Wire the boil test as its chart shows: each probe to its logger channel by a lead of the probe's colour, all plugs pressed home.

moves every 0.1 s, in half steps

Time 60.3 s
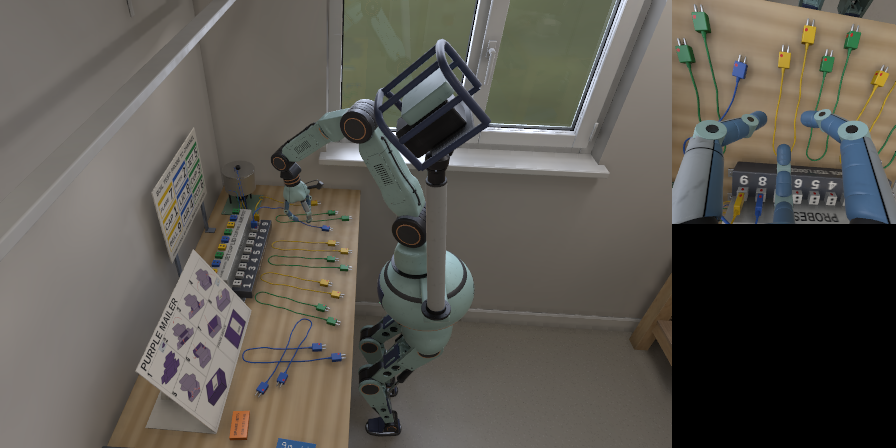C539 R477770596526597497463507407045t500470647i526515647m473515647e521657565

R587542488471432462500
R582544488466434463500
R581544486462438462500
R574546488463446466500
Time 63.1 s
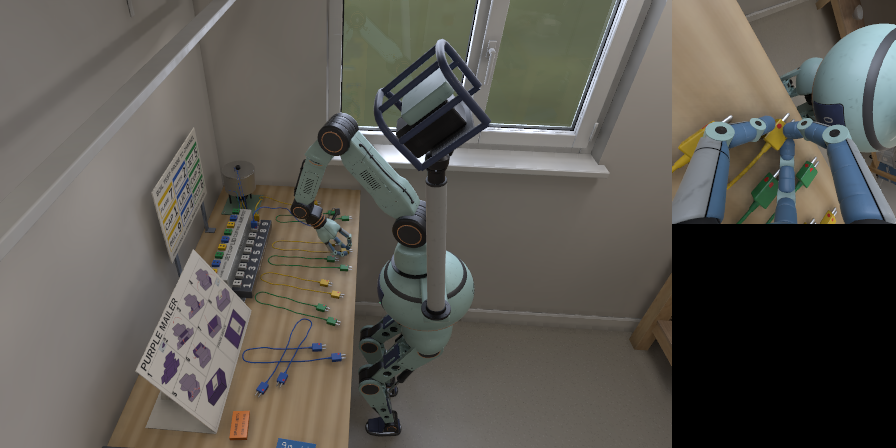C539 R513798585563578496534467412014t500480645i507504640m487513644e505671570

Rt500499501i509506505m495495502
R500502500t500502499i506504503m498492499
Rt500504499i501500500m505492497
Rt500505498i496497497m509492495
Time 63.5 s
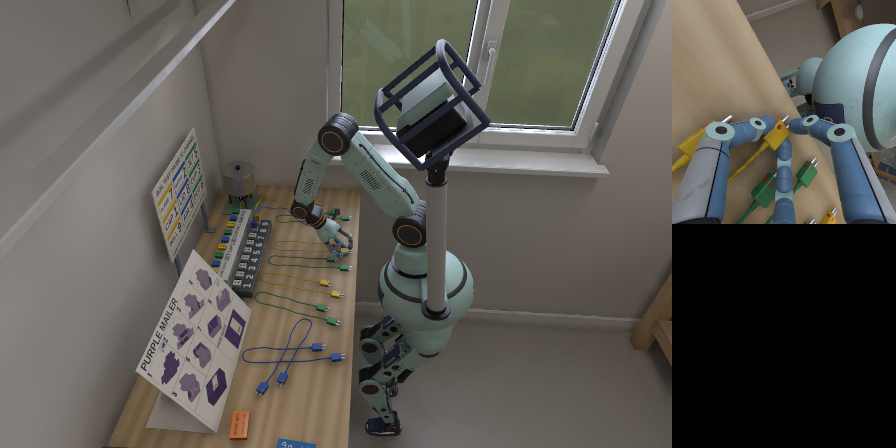C539 R513798585563578496534467412021t500480645i513507644m482511646e505671570

Rt500506498i494496497m510491495
Rt500508497i494496497m511490494
Rt500509496i494497497m512489492
Rm511489493
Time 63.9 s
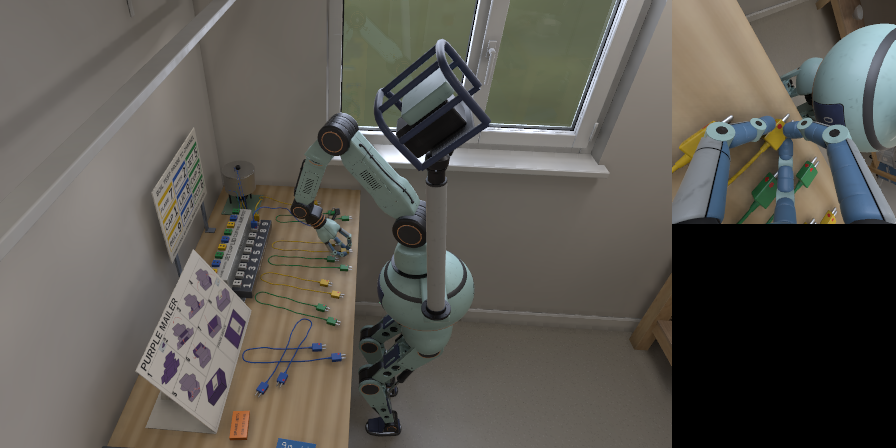C539 R513798585563578496534467412015t500480645i507504640m485512645e505671570

R500502500t500511496i496498499m511487493
hold
hold
Rm510485493
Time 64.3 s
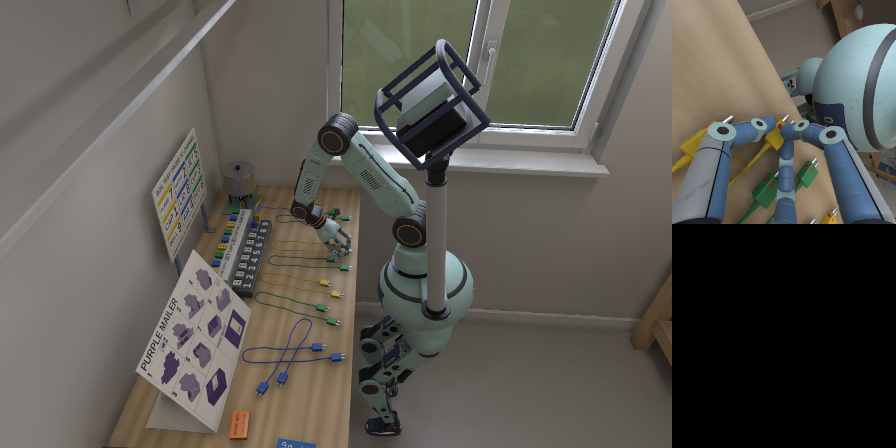C539 R513798585563578496534467412012t500481645i504502640m485512645e505671570

hold
hold
R500496500m510484492
R500488500
R496470501501504503500t500509496i502502501m507485494
